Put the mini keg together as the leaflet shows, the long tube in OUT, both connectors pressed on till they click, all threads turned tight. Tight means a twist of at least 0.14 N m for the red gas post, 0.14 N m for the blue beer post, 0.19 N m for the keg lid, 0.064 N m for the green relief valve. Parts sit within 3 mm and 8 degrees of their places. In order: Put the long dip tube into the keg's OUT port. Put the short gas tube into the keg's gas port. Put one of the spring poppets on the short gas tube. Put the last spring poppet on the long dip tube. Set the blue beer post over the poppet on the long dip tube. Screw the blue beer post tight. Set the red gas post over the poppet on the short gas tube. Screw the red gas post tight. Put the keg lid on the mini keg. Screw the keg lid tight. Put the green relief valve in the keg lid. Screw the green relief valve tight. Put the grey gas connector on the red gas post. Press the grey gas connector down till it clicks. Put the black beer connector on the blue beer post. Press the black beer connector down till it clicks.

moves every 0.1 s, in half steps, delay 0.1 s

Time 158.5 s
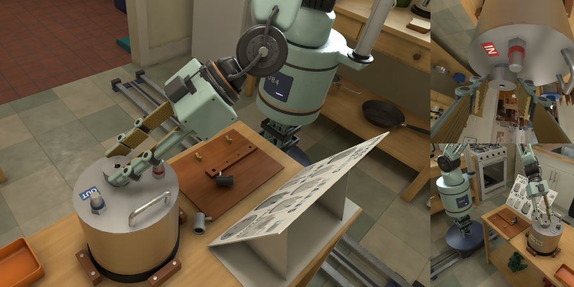C545 R463619356427564476532500405054e549465434

hold
R500502500500500500521
hold
hold
hold
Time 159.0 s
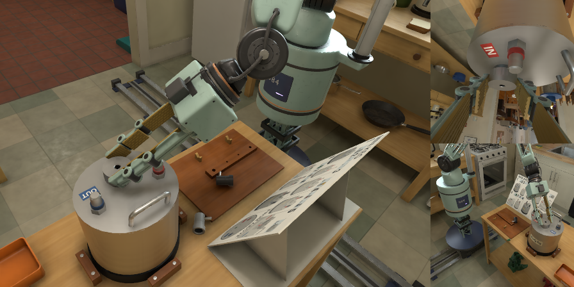C545 R463619356427564476532500405054e549465434

hold
hold
R500500500502500494500
R500500500504500486500
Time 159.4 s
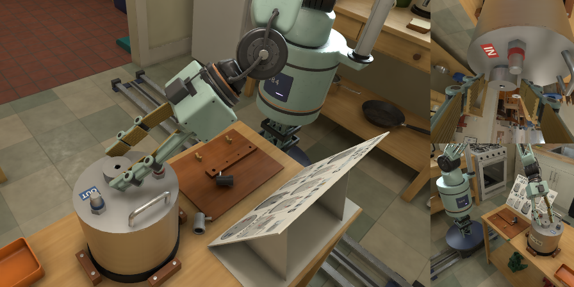C545 R463620356427564476532500405075e549465434

R498498502507500480500
R498498500509500476500
R498498500509500474500
R498498500507500476500
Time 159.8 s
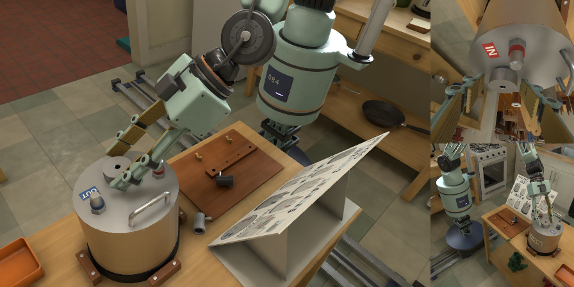C545 R462619356437575480532501405075e546462438

R498498498505500478500
R498500500507500478500
R498500500507500478500
R498500500507500478500
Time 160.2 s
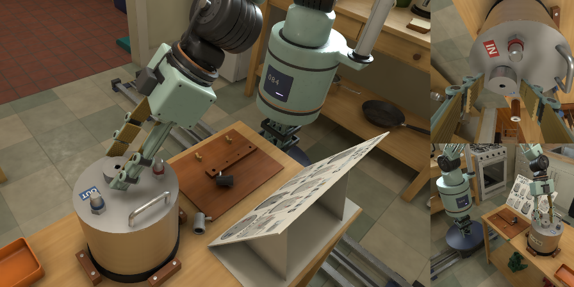C545 R462619356450585484531501405075e542462441

R498500500507500476500
R498502500507500474500
R498502500507498472500
R496502500511498466500
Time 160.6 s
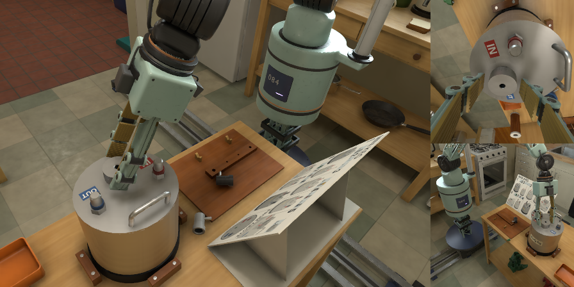C545 R462619355465593489531501405075e536464441

R496502498513500460500
R496502498511500460500
R498502498509500462500
R498502500507500472500
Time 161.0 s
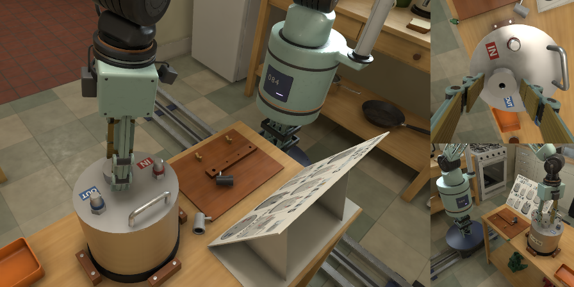C545 R461619355491600498532501405075e525473438

R498504500504500486500
hold
hold
hold
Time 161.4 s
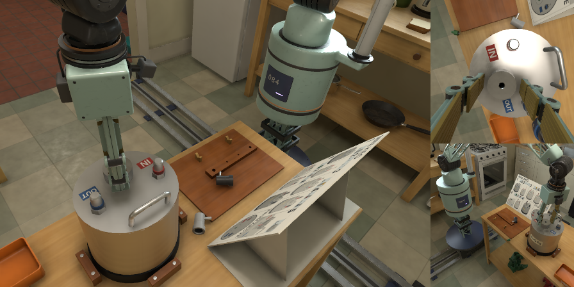C545 R461619355500600500532500405075e522476437

hold
R502500502500500500476
hold
R500500500
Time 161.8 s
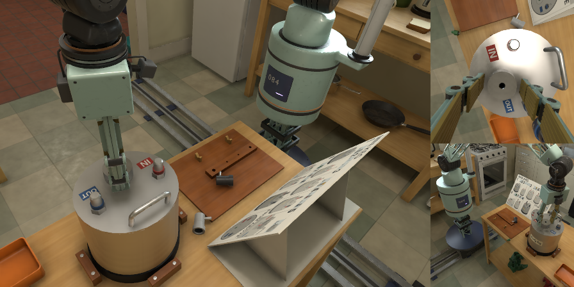C545 R461619355500600500532500405071e522476438

hold
hold
hold
R500502500500508500496
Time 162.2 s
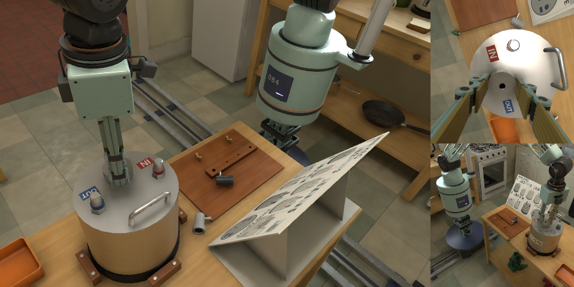C545 R461619355500600500532500405054e522476438

R500502500500538500500
R500502500500568500500
R498502500500582500500
R498502500500582500500
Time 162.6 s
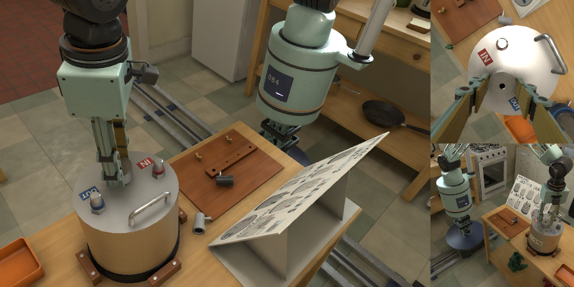C545 R461619355500600500490500401054e522476437

R498502500500582500500
R498502500500584500500
R498502500500584500500
R498502502500582500500
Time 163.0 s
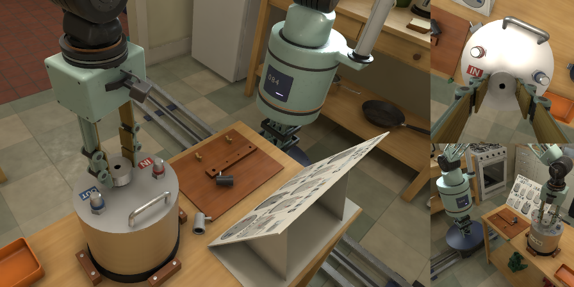C545 R461619355500600500433500425054e521476437

R498502502500582500500
R498502502500584500500
R500502502500584500500
R500502502500584500500
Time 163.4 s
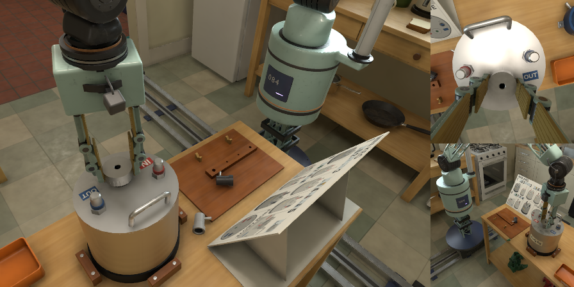C545 R461619355500600500404500471054e521476438

R500502502500582500500
R500502502500582500500
R500502504500584500500
R500502504500582500500
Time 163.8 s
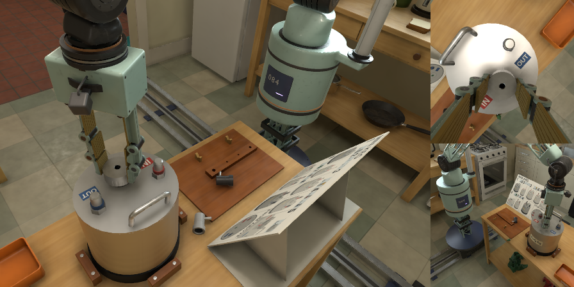C545 R461619355500600499408500540054e522476438

R500502504502580498500
R500502502502580498500
R500502502500580498500
R502502504500580500500
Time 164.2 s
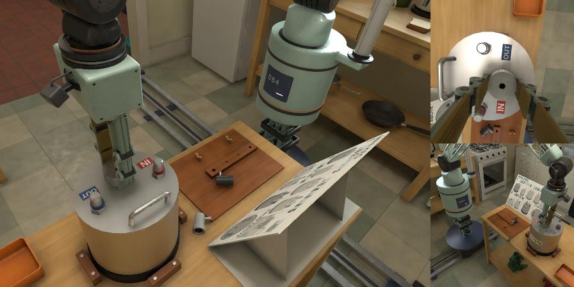C545 R460619355500600500447500585054e521476438

R502502504500580500500
R502502502500580500500
R502502502500578500500
R502502502500580500500
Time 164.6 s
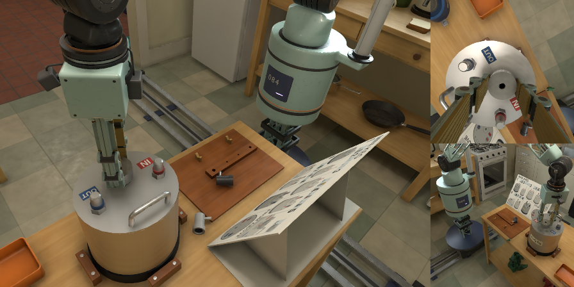C545 R460619355500600500497500600054e522476438

R502502502500580498500
R502502502500580498500
R502502502500580500500
R502502502500580500500
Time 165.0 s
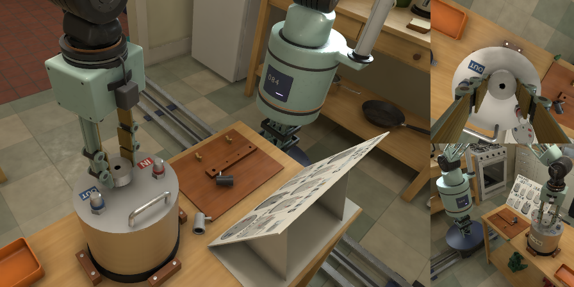C545 R460620355500600500554500584054e521476438

R502502502500580500500
R502502500500580500500
R502502500500580500500
R502502500500578500500
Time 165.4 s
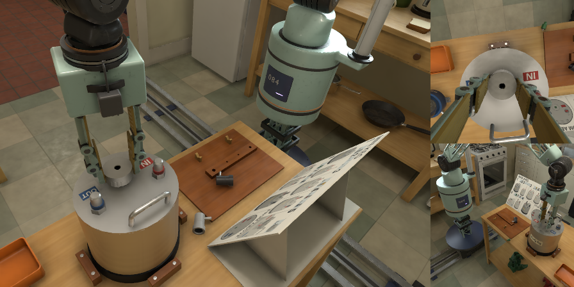C545 R461620355500600500595500531054e522476438

R502502500500578500500
R502502500500580500500
R500502500500580500500
R500502500500568500500
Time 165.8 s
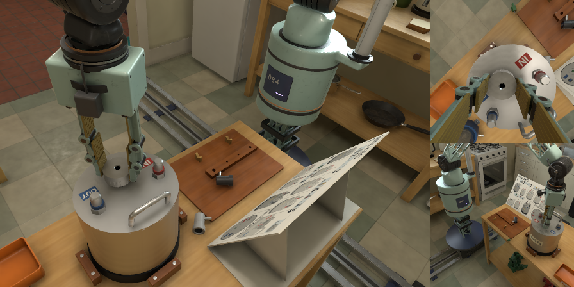C545 R461620355500600500596500472054e522476437

R500502500500538500500
hold
hold
R500502500500498500512
hold
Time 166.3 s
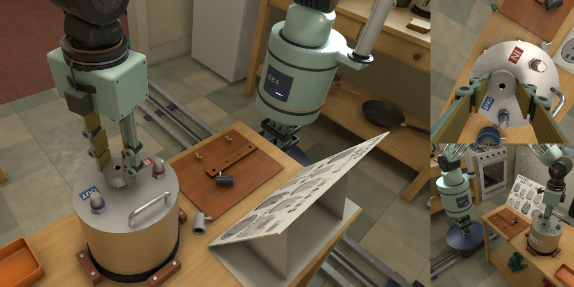C545 R461620355500600500590500457054e522476437

hold
hold
hold
hold
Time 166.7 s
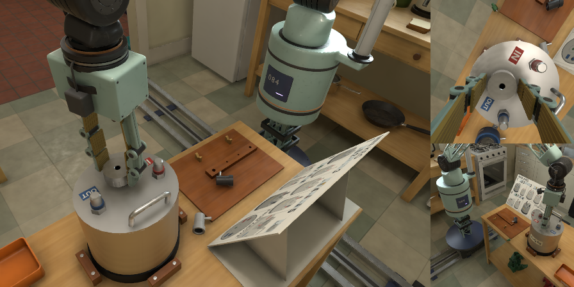C545 R461620355500600500590500457067e522477437

R500500500500498500500
R500500500500474500500
R500500500500440500500
R500500500500422500500
R500500500500418500500
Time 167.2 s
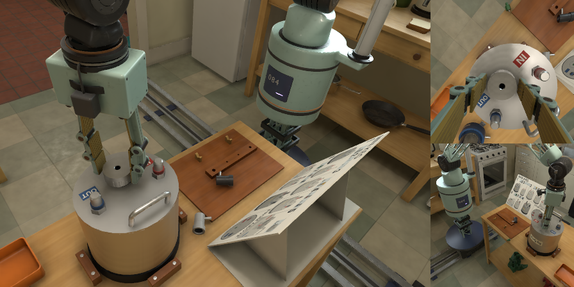C545 R461620355500600500599500485067e522476437

R500500500500418500500
R500500500500418500500
R500498500500418500500
R500498500500418500500
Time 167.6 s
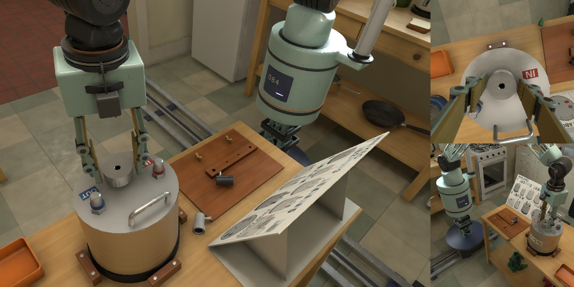C545 R461620355500600500585500552067e522476437

R500500500500418500500
R500502500500418500500
R500500500500418500500
R500500500500418500500
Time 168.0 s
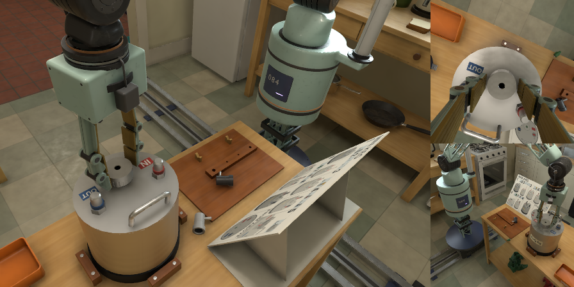C545 R461620355500600500539500592067e522476438

R500500500500418500500
R500500500500420500500
R500500500500420500500
R500500500502418500500
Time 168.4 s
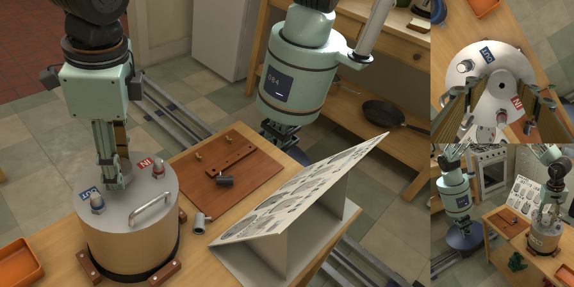C545 R461620355500600499479500598067e521476438

R500500500502418500500
R500500498500418500500
R500500500500418500500
R500500500500420500500
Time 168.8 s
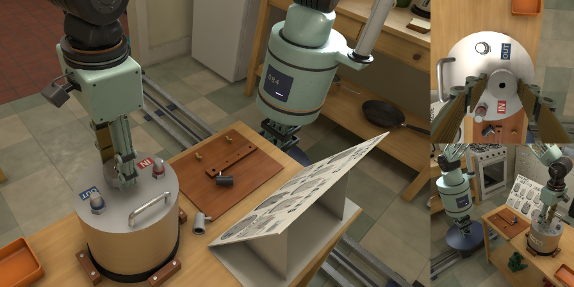C545 R461620355500600500426500567067e521476437

R500500500500420500500
R500500500500418500500
R500500500500418500500
R500500500500418500500
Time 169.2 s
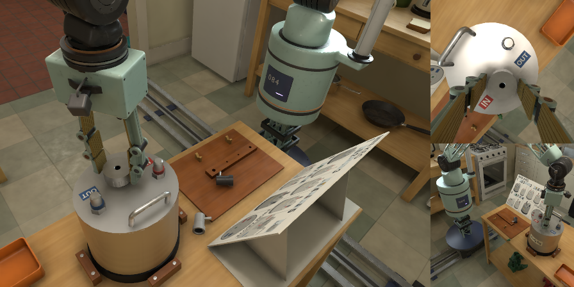C545 R461620355500600500402500520067e521476437

R500500500500418500500
R500500500500418500500
R500500500500420500500
R500500500500420500500
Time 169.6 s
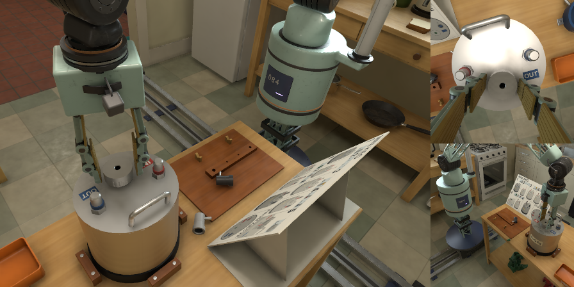C545 R461620355500600500412500453067e521476437

R500502500500418500500
R500500500500426500500
R500500500500456500500
hold
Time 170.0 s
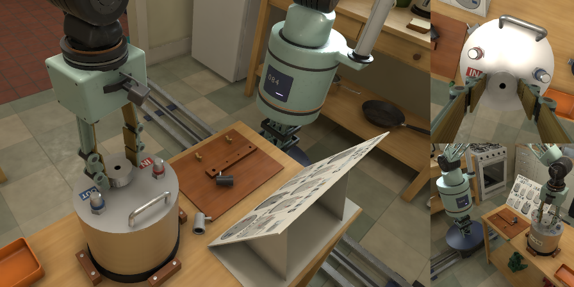C545 R461620355500600500445500416067e521477437

hold
hold
R500500500500500500484
hold
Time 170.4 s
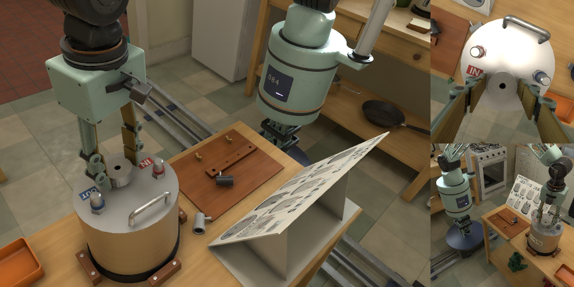C545 R461620355500600500446500416067e521477437

hold
hold
hold
hold
R502500502500508500500
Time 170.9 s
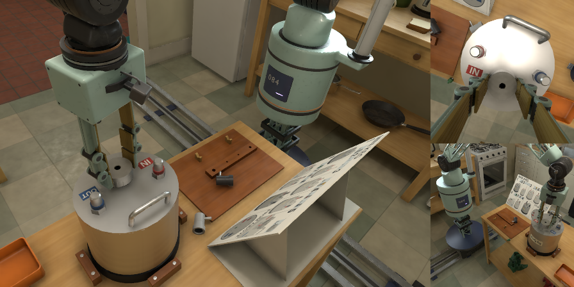C545 R461620355500600500446500416055e521477437

R502500502500538500500
R502500502500568500500
R502500502500582500500
R502500502500582500500
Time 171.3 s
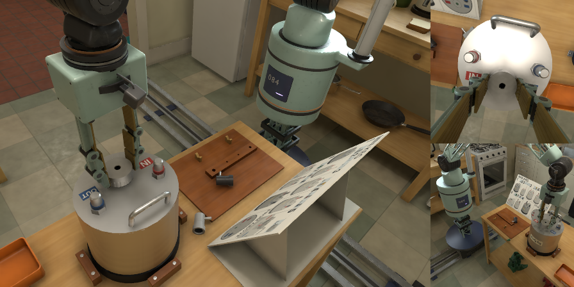C545 R461620355500600500421500439055e521477437

R502500502500582500500
R502500502500584500500
R502500502500584500500
R502500502500584500500
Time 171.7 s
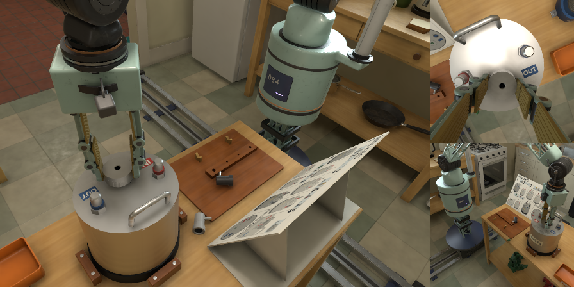C545 R461620355500600500400500496055e521476437

R502500502500584500500
R502500500502584500500
R502500500502582498500
R502500500500582498500
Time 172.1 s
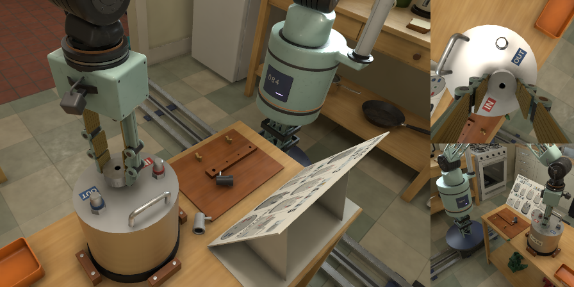C545 R461620355500600500416500555055e521477437

R502500502500582500500
R502500502500584500500
R502500500500584500500
R502500500500584500500
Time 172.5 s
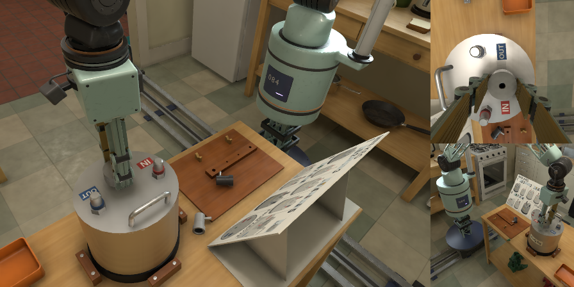C545 R461620355500600500463500593055e522476437

R502500500500582498500
R500500502500582498500
R500500502500582500500
R502500502500584500500
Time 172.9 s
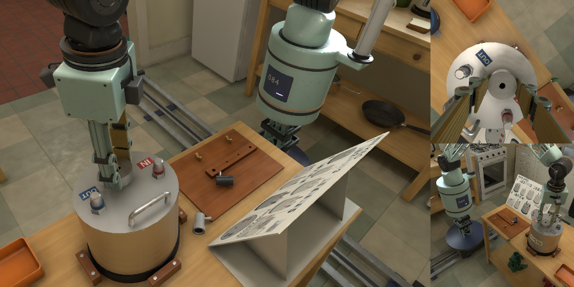C545 R461620355500600500524500597055e521477437

R502500500500584500500
R502500500500582500500
R502500500500582500500
R500500502500582500500
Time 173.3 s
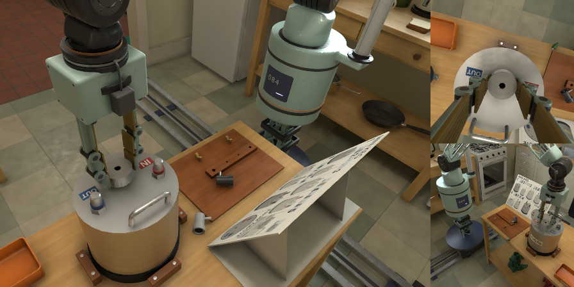C545 R461620355500600501576500565055e521477437

R500500502498582500500
R502500502498584500500
R502500500500584500500
R502500500502582500500
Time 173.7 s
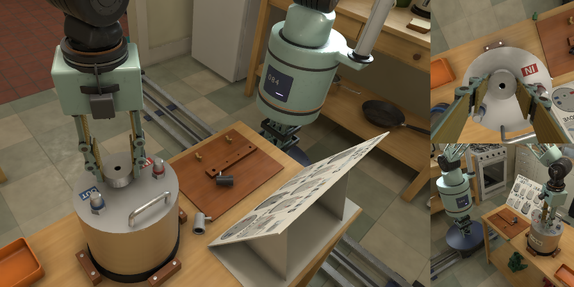C545 R461620355500600499600500509055e521476437

R502500500502582500500
R502500502500566500500
R502500502500536500500
hold
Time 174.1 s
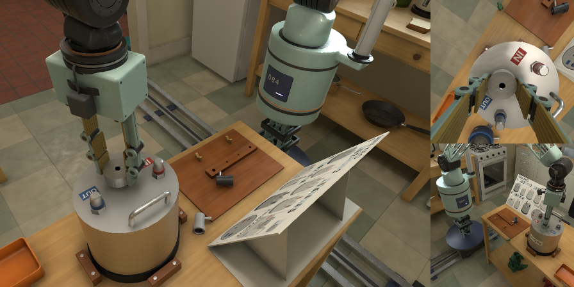C545 R461620355500600500591500458055e521477437

hold
R502500500500500500511
hold
hold
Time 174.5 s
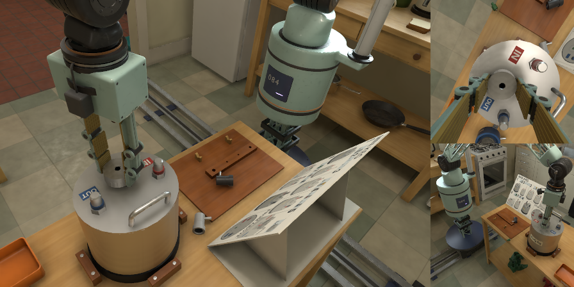C545 R461620355500600500590500457056e521477437

hold
R500500500500496500500
R498500500500468500500
R498500500500436500500
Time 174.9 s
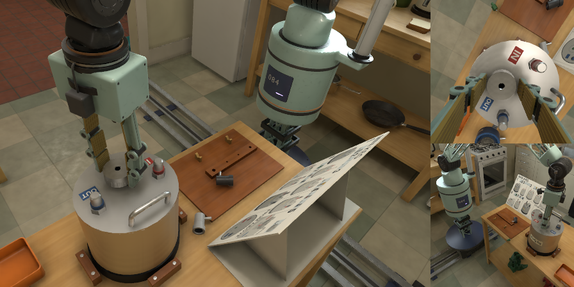C545 R461621355500600500592500460067e521477437

R500500500500420500500
R502500500500418500500
R500500500500418500500
R500500500500420500500
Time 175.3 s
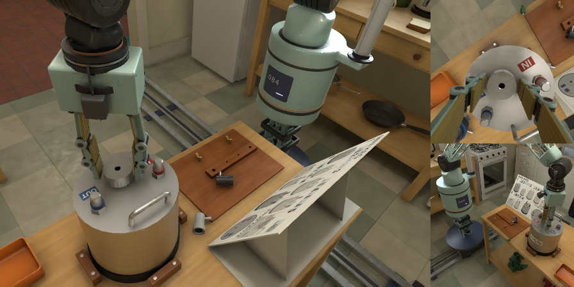C545 R461620355500600500598500518067e521477437

R500500500500420500500
R500500500500418500500
R500500500500418500500
R500500500500418500500
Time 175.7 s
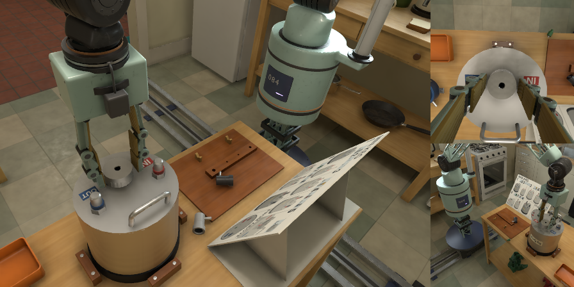C545 R461621355500600500570500571067e521477437

R500498500500418500500
R500500500500418500500
R500500500500418500500
R500500500500420500500
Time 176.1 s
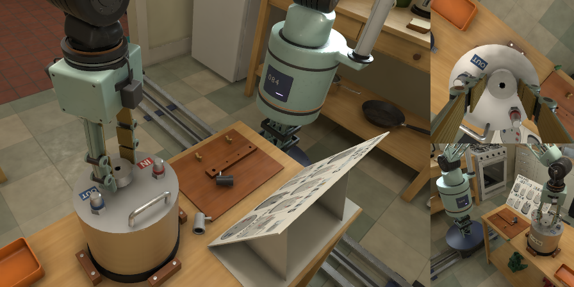C545 R461620355500600500523500597067e521477437

R500500500500420500500
R500500500500418500500
R500500500500418500500
R500500500500418500500
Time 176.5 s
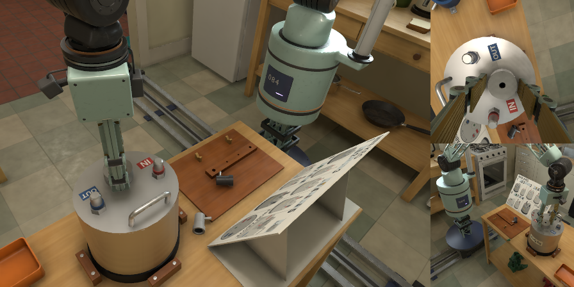C545 R461620355500600500456500590067e521477437

R500500500500418500500
R500500500500418500500
R500500500500418502500
R500502500500420502500
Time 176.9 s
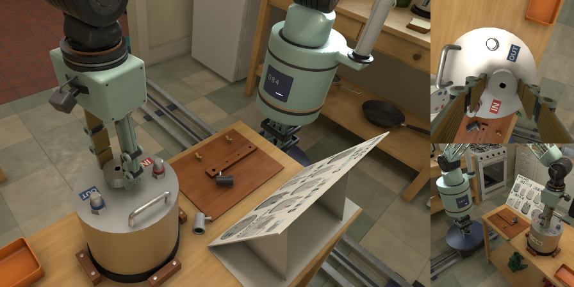C545 R461620355500600500412500548067e521477437

R500500500500418500500
R500500500500418500500
R500500500500418500500
R500500500500418500500
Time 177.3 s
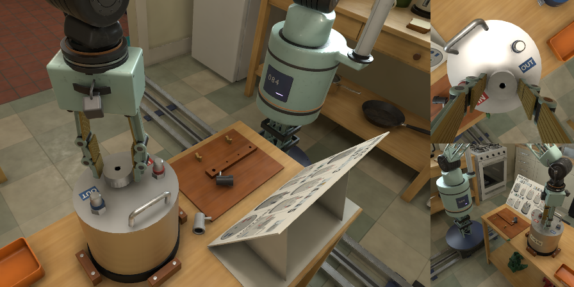C545 R461620355500600500401500488067e521477437

R498500500500418500500
R500500500500420500500
R500500500500420500500
R500500500500428500500
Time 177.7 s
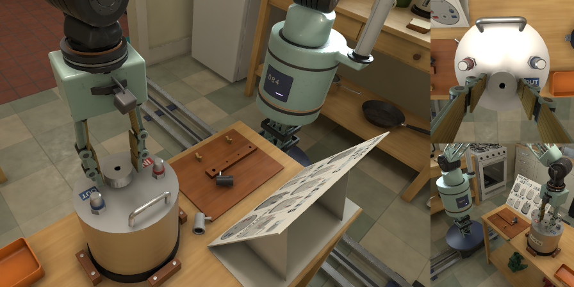C545 R461620355500600500426500433067e521477437

R500500500500458500500
hold
hold
R500500500500502500484
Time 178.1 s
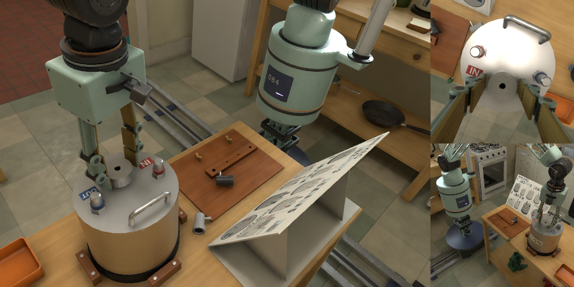C545 R461620355500600500446500416067e521477437

hold
hold
hold
hold
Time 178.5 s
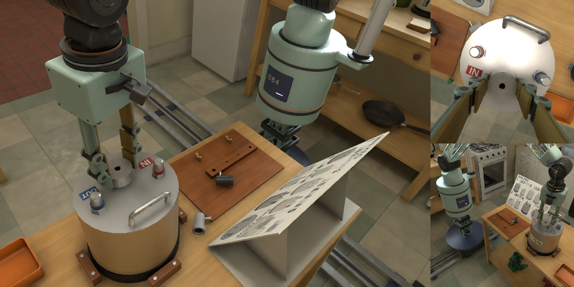C545 R461620355500600500446500416056e521477437

R500500502500524500500
R500500502500558500500
R500500502500578500500
R502500502500584500500
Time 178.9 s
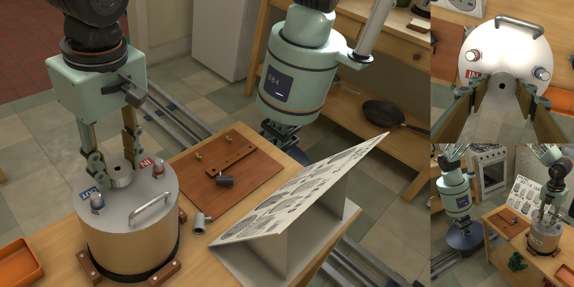C545 R461620355500600500425500434056e521477437

R502500502500584500500
R502500502500582500500
R500500502500582500500
R500500502502584500500
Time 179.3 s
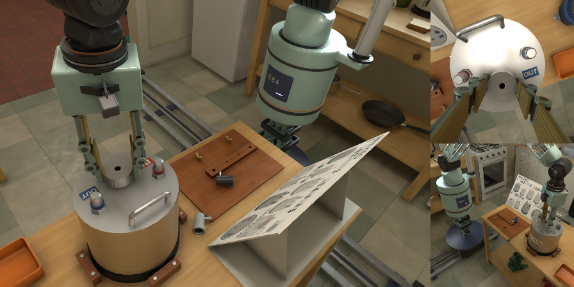C545 R461620355500600500402500482056e521477437

R502500502502584500500
R502500502500582500500
R502500502500582500500
R502500502500584500500
